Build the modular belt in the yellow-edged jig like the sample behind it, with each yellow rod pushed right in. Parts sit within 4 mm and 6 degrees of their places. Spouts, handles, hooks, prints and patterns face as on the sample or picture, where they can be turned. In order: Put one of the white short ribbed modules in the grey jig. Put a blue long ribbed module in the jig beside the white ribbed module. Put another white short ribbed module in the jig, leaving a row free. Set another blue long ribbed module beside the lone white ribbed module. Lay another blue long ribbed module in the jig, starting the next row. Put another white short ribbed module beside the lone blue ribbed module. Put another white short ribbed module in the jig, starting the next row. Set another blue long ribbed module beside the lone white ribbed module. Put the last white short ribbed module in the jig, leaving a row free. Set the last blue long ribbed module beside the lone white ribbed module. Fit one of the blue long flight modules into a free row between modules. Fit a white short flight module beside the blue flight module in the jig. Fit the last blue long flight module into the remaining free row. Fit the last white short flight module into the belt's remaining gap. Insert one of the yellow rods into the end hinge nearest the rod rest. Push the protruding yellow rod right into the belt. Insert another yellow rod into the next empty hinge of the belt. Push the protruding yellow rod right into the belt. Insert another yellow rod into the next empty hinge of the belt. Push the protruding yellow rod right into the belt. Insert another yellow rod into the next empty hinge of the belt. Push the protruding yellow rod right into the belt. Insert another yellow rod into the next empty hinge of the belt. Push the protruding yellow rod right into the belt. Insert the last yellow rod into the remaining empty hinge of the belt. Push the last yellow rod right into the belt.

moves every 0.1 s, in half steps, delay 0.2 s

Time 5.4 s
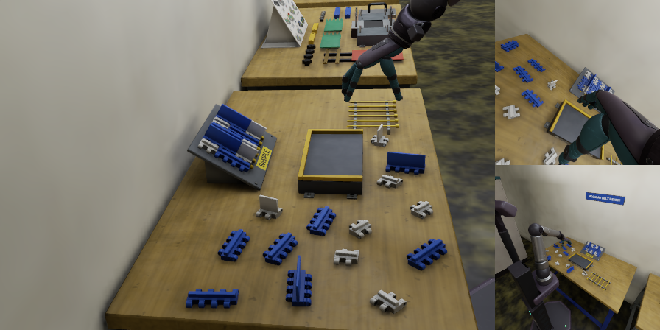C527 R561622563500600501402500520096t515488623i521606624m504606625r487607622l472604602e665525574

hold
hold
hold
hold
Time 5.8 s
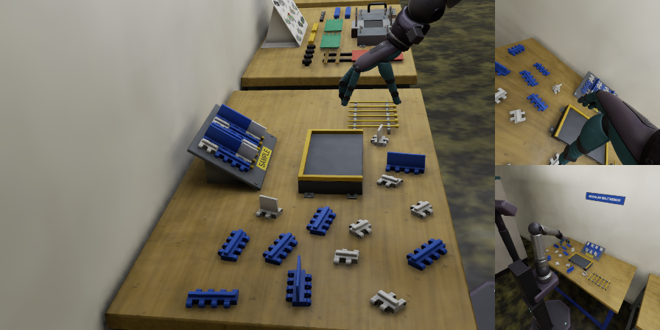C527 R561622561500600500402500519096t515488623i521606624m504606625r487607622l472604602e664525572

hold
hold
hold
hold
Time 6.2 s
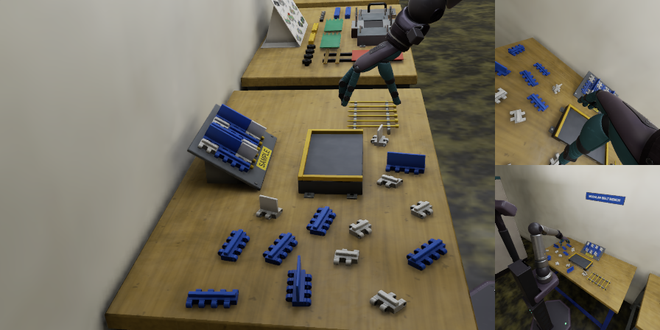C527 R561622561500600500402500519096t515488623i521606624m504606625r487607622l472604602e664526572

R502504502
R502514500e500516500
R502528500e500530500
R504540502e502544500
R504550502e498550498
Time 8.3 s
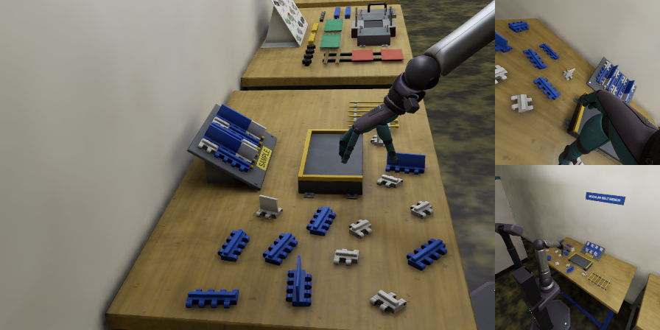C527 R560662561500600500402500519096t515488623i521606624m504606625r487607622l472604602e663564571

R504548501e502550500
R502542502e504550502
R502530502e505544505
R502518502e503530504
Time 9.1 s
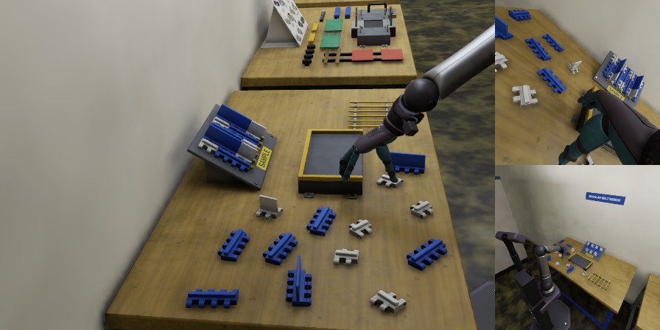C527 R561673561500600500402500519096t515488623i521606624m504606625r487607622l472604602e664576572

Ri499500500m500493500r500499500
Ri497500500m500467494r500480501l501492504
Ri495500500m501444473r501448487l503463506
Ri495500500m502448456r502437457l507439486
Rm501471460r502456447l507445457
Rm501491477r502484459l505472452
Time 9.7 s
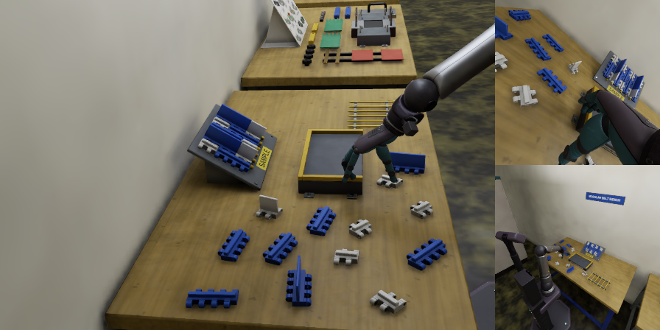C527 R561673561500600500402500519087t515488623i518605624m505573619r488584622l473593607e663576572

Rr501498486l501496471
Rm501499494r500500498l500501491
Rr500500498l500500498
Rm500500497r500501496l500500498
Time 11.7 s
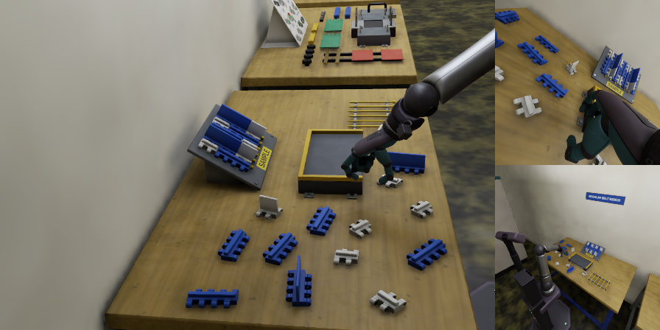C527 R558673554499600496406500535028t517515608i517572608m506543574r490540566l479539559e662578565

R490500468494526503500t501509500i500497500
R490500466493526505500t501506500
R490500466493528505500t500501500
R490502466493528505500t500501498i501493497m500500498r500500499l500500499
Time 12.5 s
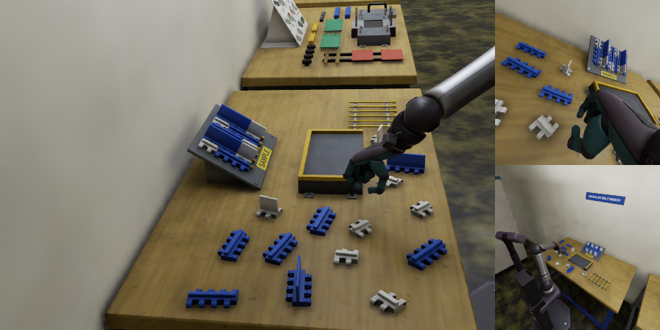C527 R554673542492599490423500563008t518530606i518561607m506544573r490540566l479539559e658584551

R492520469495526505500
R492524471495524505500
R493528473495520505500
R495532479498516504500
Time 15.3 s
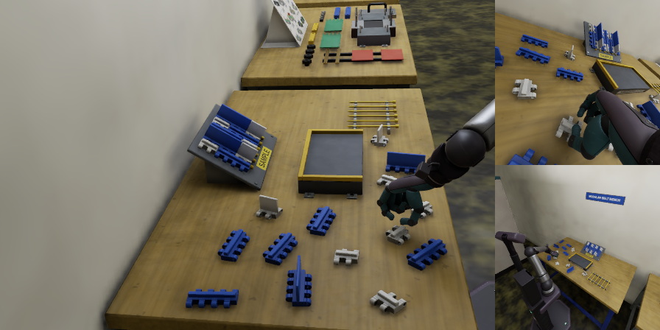C527 R570683523485598486433500574007t517531606i518563608m506543574r490540567l478539560e669588541

hold
hold
R498510502
R496522499500498500500
R496532499
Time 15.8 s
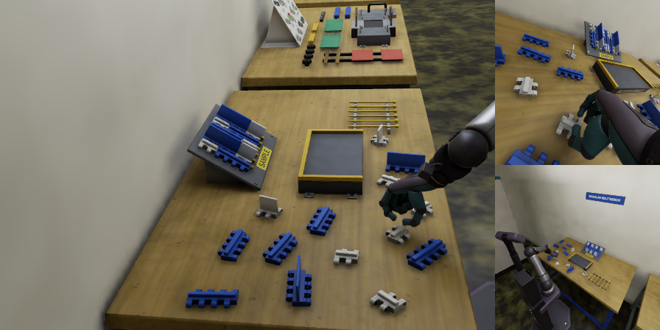C527 R570683523485598486433500574007t517531606i518563608m506543574r490540567l478539560e669588541

R500532500
R502524502
R502516502
hold
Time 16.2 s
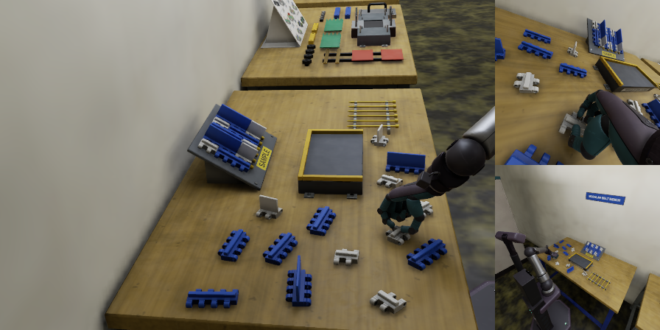C527 R570688522485598486432500574007t517531606i518563608m506543574r490540567l478539560e667589539

hold
R502502500
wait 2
Rt500504500i501495500
hold
Ri500500501
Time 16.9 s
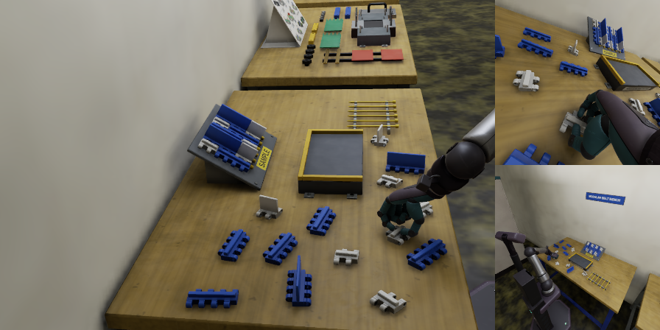C527 R569690522485598486432500574006t518532606i518562608m506543574r490540567l478539560e667590538

Rt500504498i500496497r500500499l500500499
Rt501513493i502487492m500500497r500500497l500500497
Rt502520488i504480487l501500497
Rt503520488i504481488m500500497r500500497l501501497
Rm500500497r500500497l501501497
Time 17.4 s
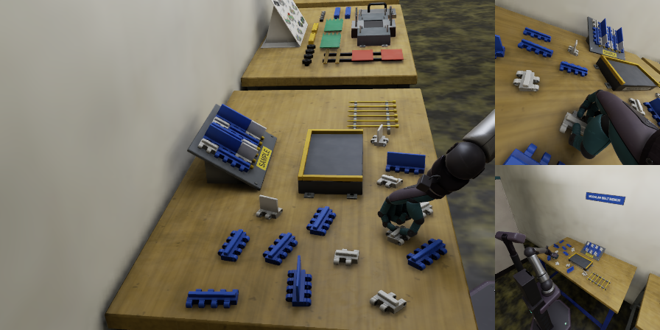C527 R570690522485598486432500574000t518536605i518559606m506543573r490540565l478539558e667590538

Rm500500497r500500497
Rt502519488m500500497r500500497l500500498
R502496502t502517489i503483489m500500497r500500497l500500498
R502488502t502515490i503484490m500500497l500500498
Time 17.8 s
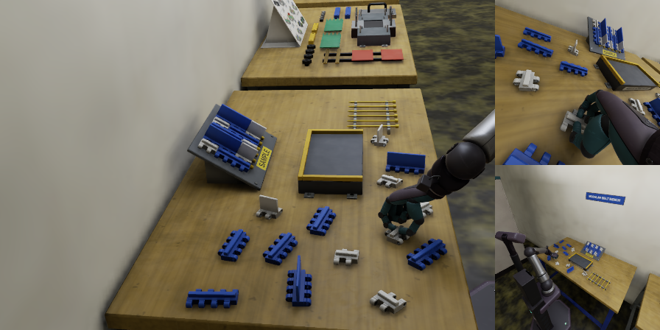C527 R570690522485598486432500574000t518537605i519559607m506544569r490540561l479540555e667590538

R499474504t502514491i503485491m500500497r500501497l500501498
R497458508500502502500t501512492i502486491m500500497l500501498
R487444523500510502500t501512493i503487492m500501498
R476438543500518500500t500511493m500501498r500501499l500501499
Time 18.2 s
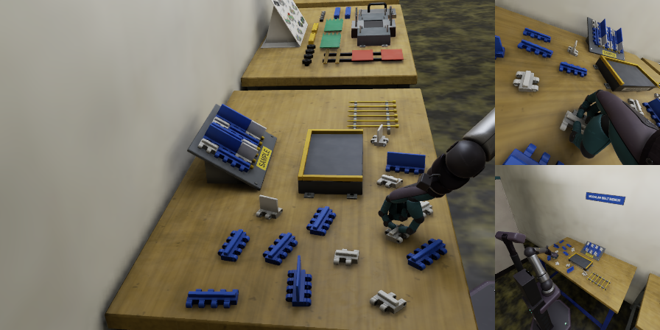C527 R569687523485598486432500574000t519537605i518559607m506544565r490541558l478541552e668589540

R463440568500528500500t501510494i500488493
R453448587500534500500i501489493m500501499r499501499
R445460598502540502500r499501499
R440472605502542502500t501510495
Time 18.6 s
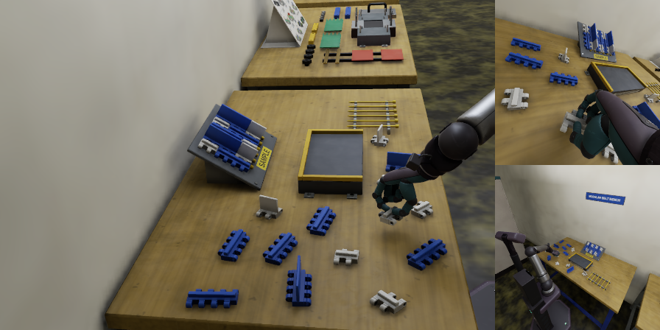C527 R565677531483598488441500581000t518537605i519559607m506545563r490542557l478542551e665587543

R440482607502544500500t501509495r500501499
R440488607502544500500
R440494607502544500500
R440498607502544502500
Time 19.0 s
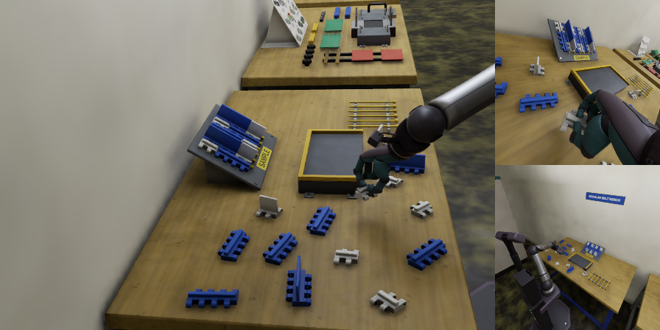C527 R554672549480598494464499593000t518537605i520558607m506545562r490542556l478542551e656590543

R440500607502544502500
R440500607502544502500
R442500605502542500500
R445500602502540500500
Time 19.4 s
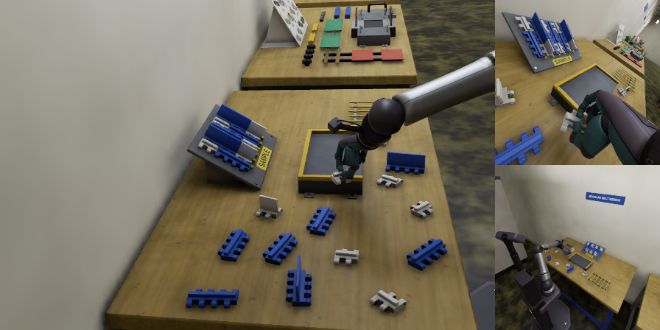C527 R542672568479598500491498600000t518537605i520558607m506545562r490543556l478542551e642598542

R453502587500534500500
R464502564500526502500
R479502540500516502500
hold
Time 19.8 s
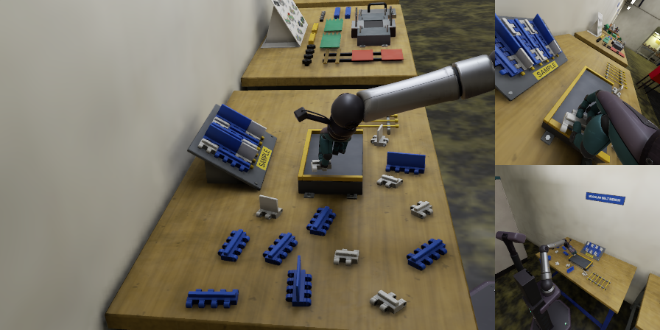C527 R533673585480598506514497599000t518537605i520558607m506545562r490543556l478542551e627606547

R499498508
hold
hold
R502508498500504502500
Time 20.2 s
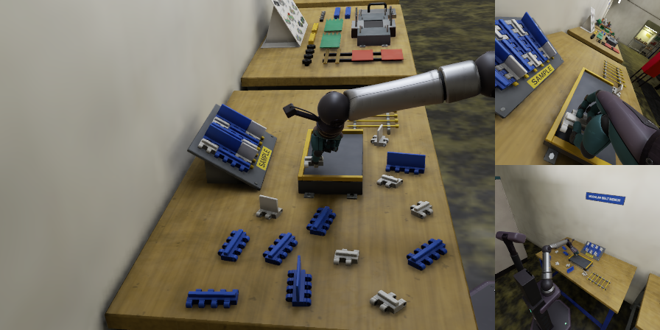C527 R530673588480598507519497598000t518537605i520558607m506545562r490543556l478542551e625607548

R503516494498508502500
R503522494
R502520498
R502518500
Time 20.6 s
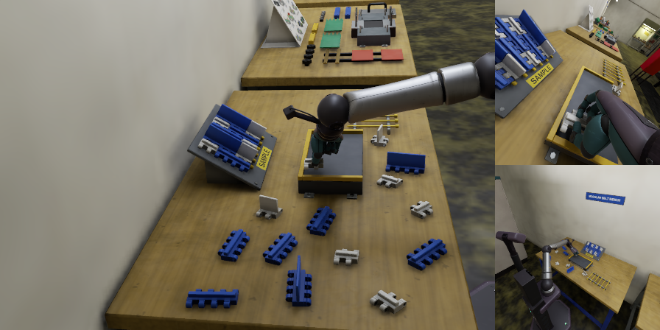C527 R530675587479598507522498597000t518537605i520558607m506545562r490543556l478542551e624609547

R502518500
R502514498
R501510496
hold
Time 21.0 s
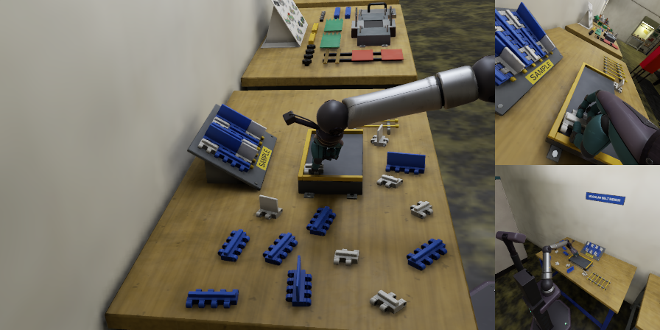C527 R530679587479598507523498597000t518537605i520558607m506545562r490543556l478542551e624610547

hold
hold
Rt502507497i501492496
Rt501502499i500497499
Rt500499500i500501500
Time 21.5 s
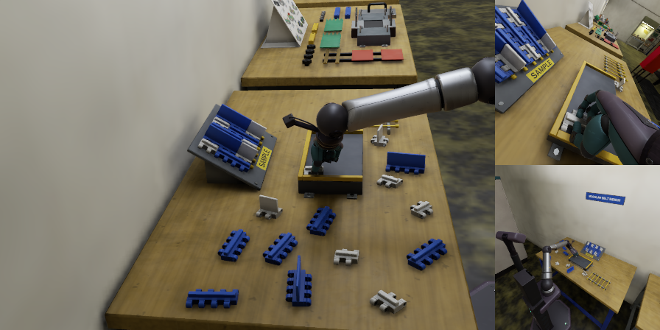C527 R530679587479598507523498597000t518537605i520558607m506545562r490543556l478542551e623610547

Rt500497500i500503500
Rt500497500i500504500
hold
Rt499498500i499501500m500499503r500499502l500499502
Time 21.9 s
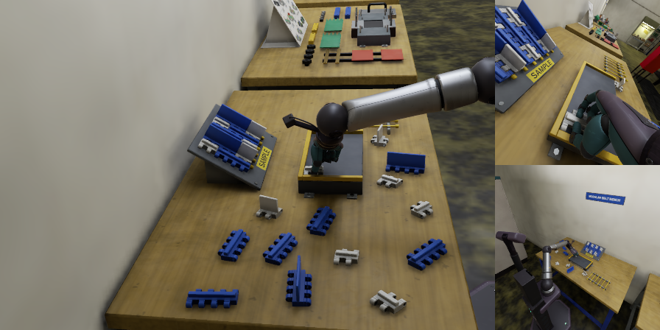C527 R530679587479598507522498597004t518535605i520560607m506545562r490543556l478542551e623610547

Ri499501500m500498507r500499504l501498503
Rt500498501m500498507r500497505l501498506
R502496502i499501500m500499507r500499506l500499503
R502494500t500499501m500500505
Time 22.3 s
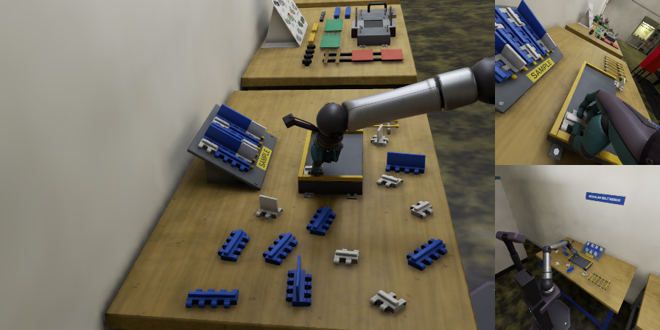C527 R530679587479598507522498597006t517532605i519562607m506544567r490542558l478540553e623610547

R504484499r500501503l500500502
R509474489500496500500m500501502r500500502
R527470459500486500500r500500502
R548476426500476500500l500500502
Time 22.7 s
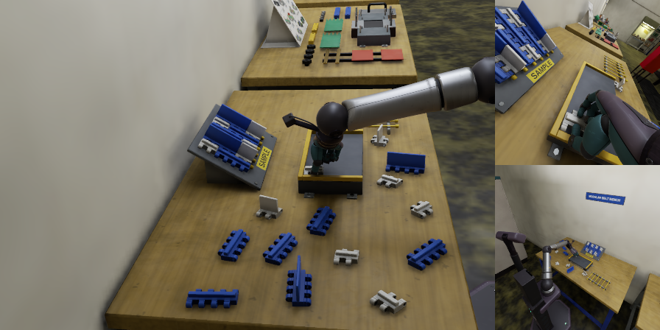C527 R530678586479598507522498597007t518531606i518563608m506543573r490541564l478540557e624609547

R563482399500470500500m500500501r500500501
R571488390500466500500l501500501
R571492386498464500500
R571496386498464500500l501499501
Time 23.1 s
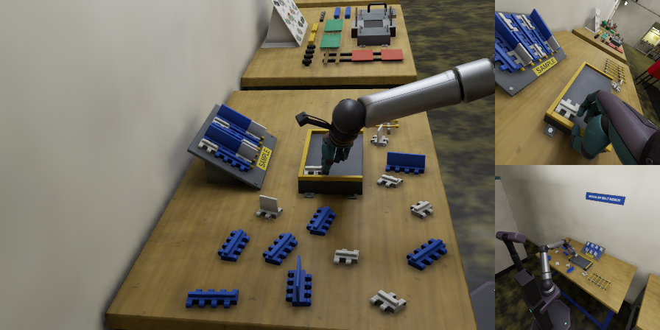C527 R538674573478598504508498600008t518531607i518563608m506544574r490541565l478540559e638601541

R571498386498464500500
R571498386500464498500
R573498384500464498500
R573498384498464498500
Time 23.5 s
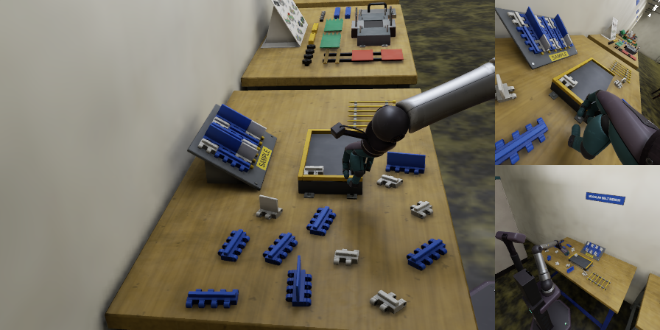C527 R551674553478598498486499599008t518531607i518563608m506544574r490540566l479539560e653594538

R571500384498464500500
R569502386498464500500
R571508386500464500500
R571514386500464498500
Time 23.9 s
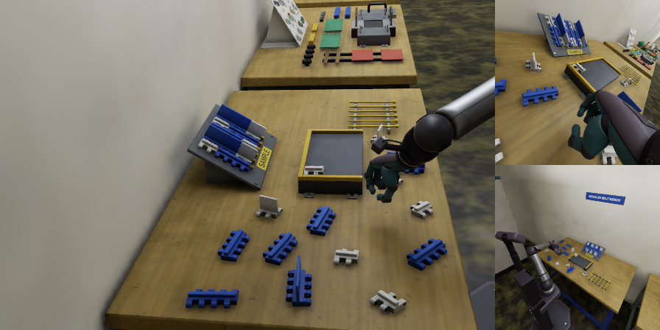C527 R563674532480598493464499593008t518531607i518563608m506544574r490540566l479539560e665591538

R569524390500466498500
R561530401498470498500
R546536427498476500500
R530534453498484500500
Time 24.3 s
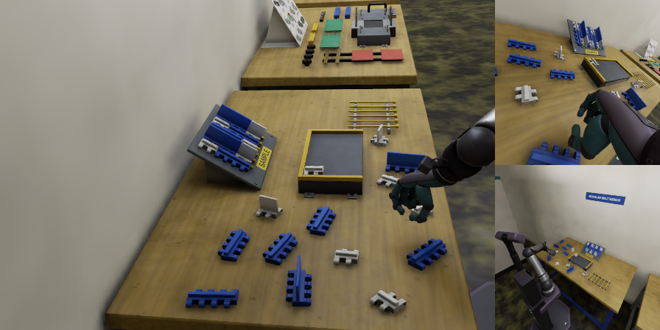C527 R575677511482598490445499584008t518531607i518563608m506544574r490540566l479539560e672591536

R515524480
hold
hold
hold
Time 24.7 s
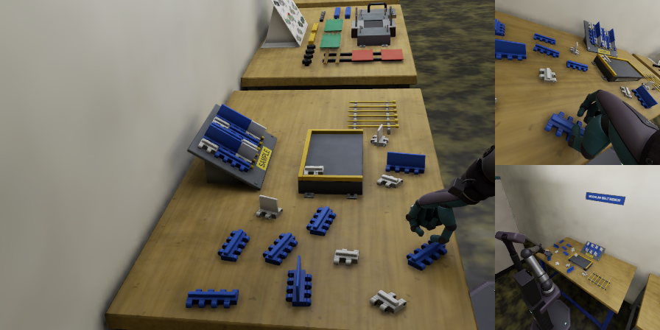C527 R580682503484598487438500578008t518531607i518563608m506544574r490540566l479539560e674592534

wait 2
R500510502
R500522502
R500532502
R500532500
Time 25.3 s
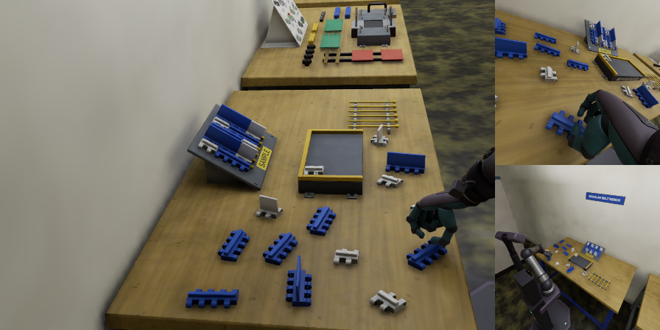C527 R580683503484598487438500578008t518531607i518563608m506544574r490540566l479539560e673593533

R502524500
R502518500
hold
hold
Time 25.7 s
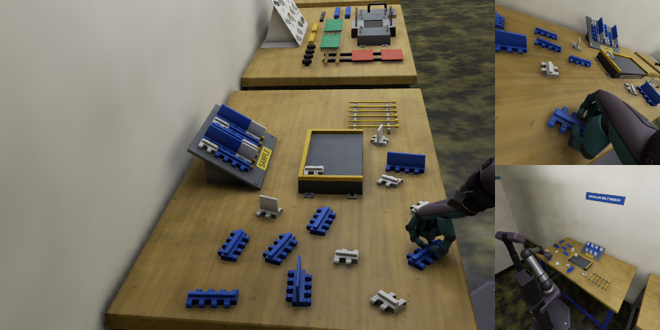C527 R580689503484598487438500578008t518531607i518563608m506544574r490540566l479539560e673595531

hold
Rt500504500i500495500
hold
Rt500504500
Ri501497500
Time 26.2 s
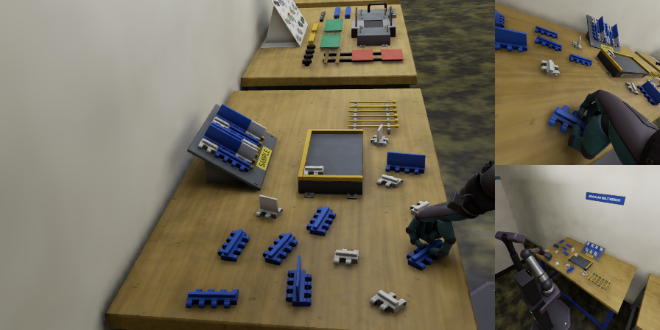C527 R580689503484598487438500578005t518533606i518561608m506544574r490540566l479539560e673595531

Ri500500501
Rt500501498i501496498l500500499
Rt501509494i502489493m500500497r500500498l500500498
Rt502517489i503482488r500500497l501500497
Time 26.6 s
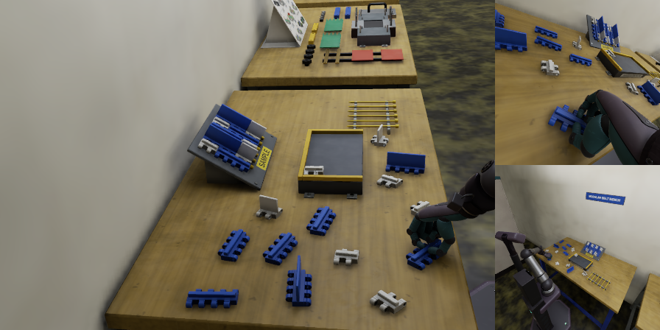C527 R580689503484598487438500578001t518535606i519559608m506544574r490540566l479539560e673595531

Rt502516491i503485490m500500497
Rt501513494i502487493m500500497r500500497l501501497
Rt501508496i501491495m500500497r500500497
Rt500505498i500494497m500500497l500500498
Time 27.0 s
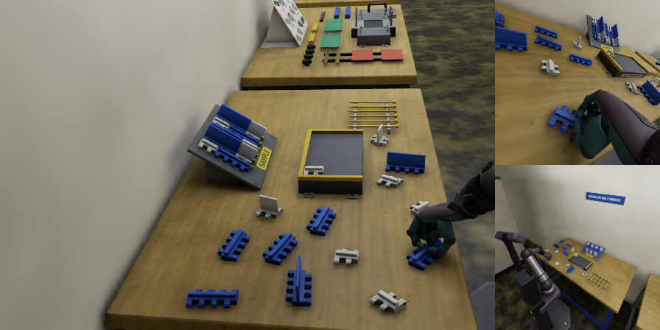C527 R580690503484598487438500578000t518536605i519557607m506544571r490540563l479539557e673595531

R500494502t500504498i500495497m500500497r500500497l500500498
R500488502i500495498m500500497l500500498
R499474504m500500497r500501497l500501498
R499458510500502500500t501504499i501496498m500500497l500501498
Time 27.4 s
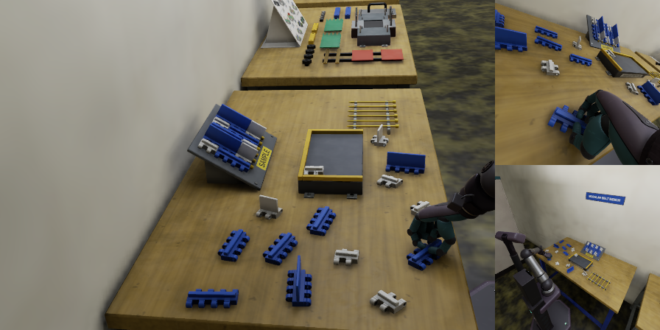C527 R580689503484598487438500578000t518535606i518557608m506544567r490540560l479539554e673595531

R493446523500508500500t501503499r500501498
R486440545500514500500m500501498r499501498l500501499
R475442569500520502500
R468450591502526502500r499502499l500501499
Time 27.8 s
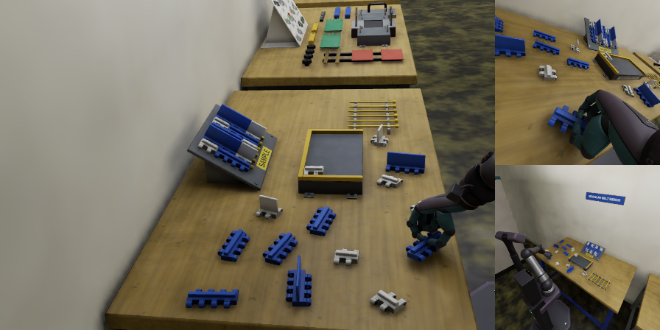C527 R579682505484598488440500580000t518535606i519557608m506544564r490541557l479540552e673591535

R462460606502532500500t500504498i501495497
R461470612502534500500t500505498i501494497
R459480616500536500500t500506497
R459488618502536502500t501505498
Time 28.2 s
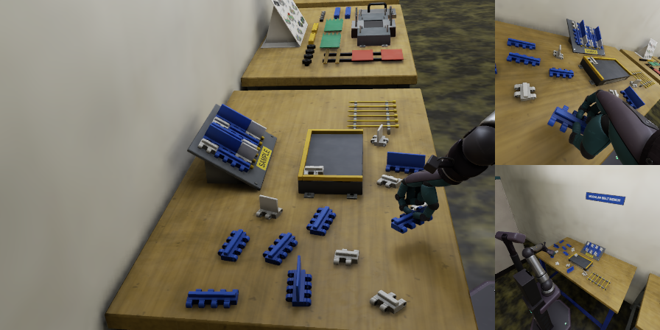C527 R573674521481598491454499589001t518535606i519557608m506545563r489543556l478542551e670588540

R459494618502536500500t500502499i500497498
R459498618502536500500l500500501
R459498618502536500500m500500501r500500501
R459498618502536502500l501500501
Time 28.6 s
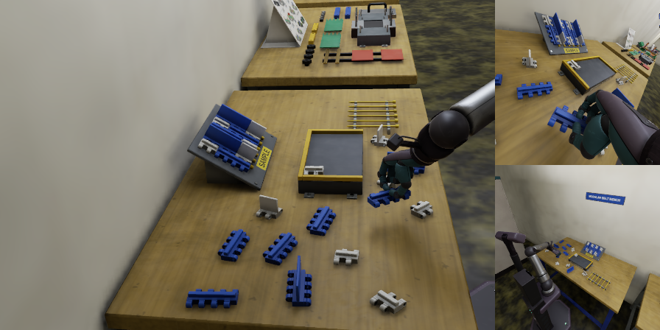C527 R566672542480598496474498597001t518535606i518557608m506545563r489543556l478542551e664589541

R459498616502536502500
R459500618502536502500
R459500614502534500500
R462502610502532500500t501504499i501496498m500500501
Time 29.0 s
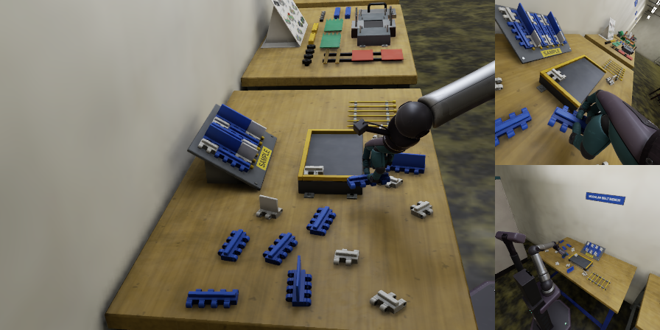C527 R558672562479598502496497600002t518535606i518557608m506545564r490543557l478542552e654592541

R468500593502528500500
R477502570500522502500
R486502543500514502500
R495500522
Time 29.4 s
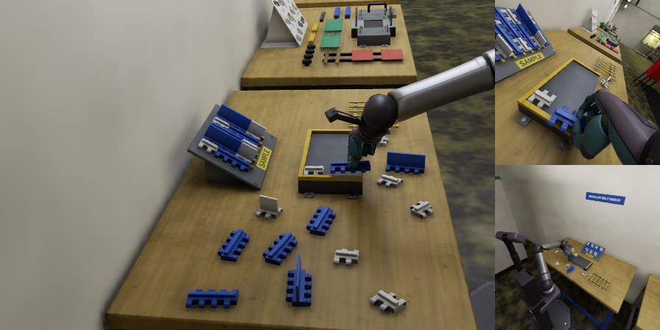C527 R551673581480598507515496599001t518535606i519557608m506545565r490543557l478542552e643596543

hold
hold
hold
hold
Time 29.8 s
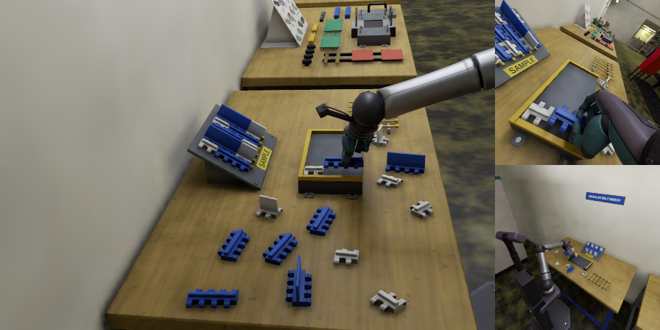C527 R549673584479598507520497598001t518535606i519557608m506545565r490543557l478542552e641597543

R502508498
R502518496500498500500
R501522496
R500520498
R502518502
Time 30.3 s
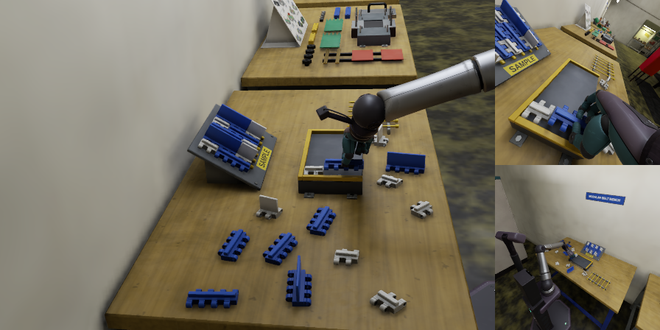C527 R549675584479598507519497598001t518535606i519557608m506545565r490543557l478542552e641598543

R504518502
R500514500
R498508498
R498504498
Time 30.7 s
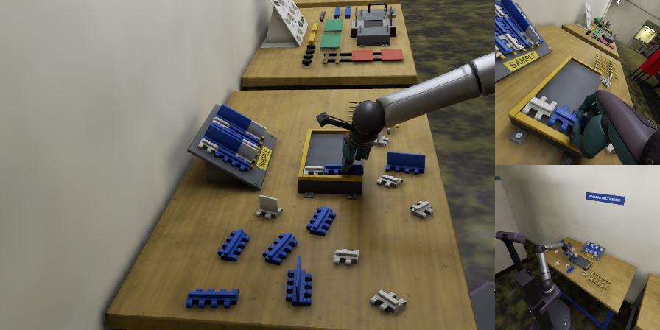C527 R549679584479598507519497598001t518535606i519557608m506545565r490543557l478542552e640599542

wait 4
Rt500501499i500498499
R502498500t499500500i500499500
Rt500498500i500502500
Rt500496501i500504500
hold
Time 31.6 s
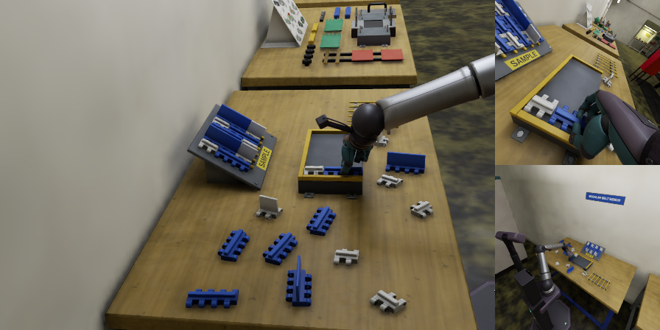C527 R549679583479598507519497598002t518534606i519558608m506545565r490543557l478542552e639600542

hold
Rt500498500i500501500
hold
R502498502
R502496502
R502490502t501499500
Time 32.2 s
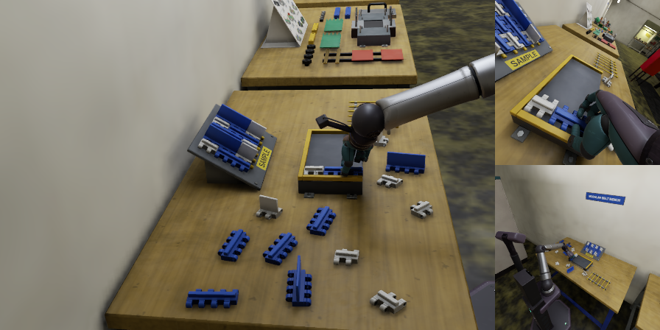C527 R549679583479598507519497598008t518531606i519561608m506545565r490543557l478542552e640600542

R504480501t500501500i499501500m500499502r500500502l500499502
R518472488500492500500m500499505r500498504l500498503
R538472469498480500500t499501500m500499507r500500504l500499502
R561478451498468500500i500501500m500500506r500498505l501498503
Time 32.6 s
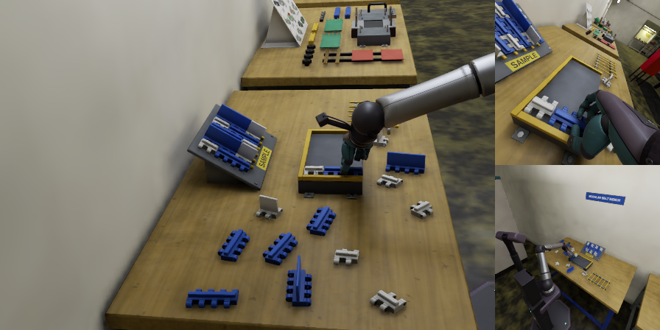C527 R549677583479598507518497598007t518531606i518562608m506544567r490542559l478541554e641598542

R572486441498460500500m500500502r500499505l501498503
R579490438498456500500m500500502
R579494436498456500500m500500502l500500502
R579498436498456500500r500500501
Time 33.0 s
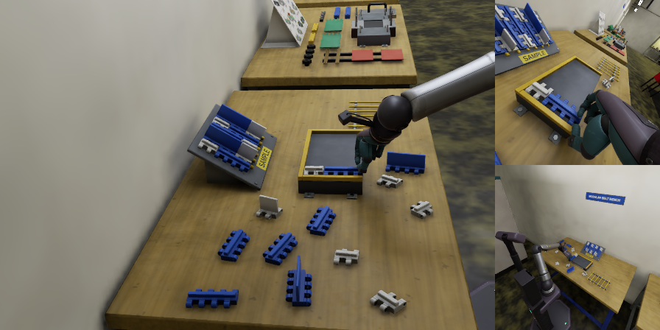C527 R561674573478598501496498600007t518531606i518563608m506543572r490541565l479538557e657589544

R579502434498456500500
R579506434498456498500l501501501
R579510434498458498500
R577518437498458498500
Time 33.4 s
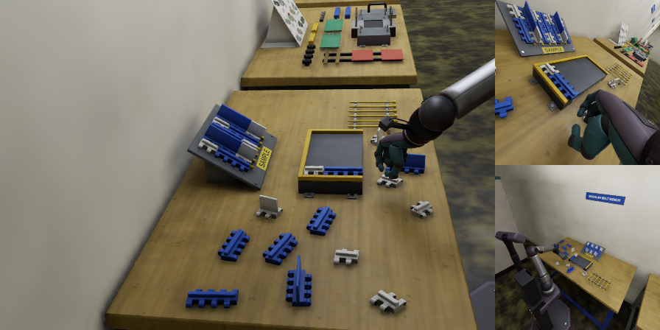C527 R574674561479598494469499595007t518531606i518563608m506543574r490541566l478539558e672581553

R572528439498460498500l500500501
R559534451500466500500e522486535
R541536465500478500500e506494517
R524528483500488500500e499498504
